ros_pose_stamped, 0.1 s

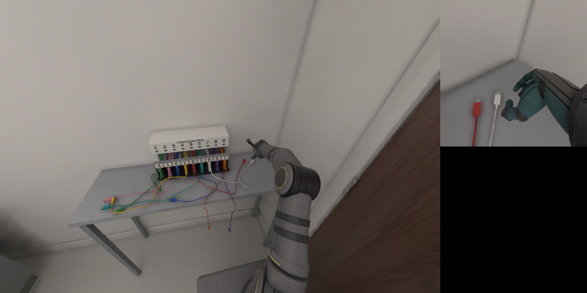R 645 -212 927, 43 24 -87, 30 -95 -11, 13, tips 14 21 91, 14 57 92, 6 37 62. Base. Camera 25 140 1504, 79 -17 -59, -21 -98 0
pose: {position: {x: 0.6446, y: -0.2117, z: 0.9271}, orientation: {x: -0.958, y: -0.133, z: -0.238, w: 0.093}}
gripper: {position: 0.0130}
thumb: {thumb_x: 0.0139, thumb_y: 0.0215, thumb_z: 0.0908}
index: {index_x: 0.0142, index_y: 0.0571, index_z: 0.0916}
middle: {middle_x: 0.0056, middle_y: 0.0370, middle_z: 0.0623}
base: {forward: 0.0000, left: 0.0000, turn_left: 0.000}

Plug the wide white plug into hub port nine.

pose: {position: {x: 0.6548, y: -0.2374, z: 0.9223}, orientation: {x: -0.956, y: -0.155, z: -0.246, w: 0.043}}
gripper: {position: 0.0131}
thumb: {thumb_x: 0.0140, thumb_y: 0.0210, thumb_z: 0.0909}
index: {index_x: 0.0139, index_y: 0.0578, index_z: 0.0916}
middle: {middle_x: 0.0056, middle_y: 0.0371, middle_z: 0.0624}
base: {forward: 0.0001, left: 0.0001, turn_left: 0.000}
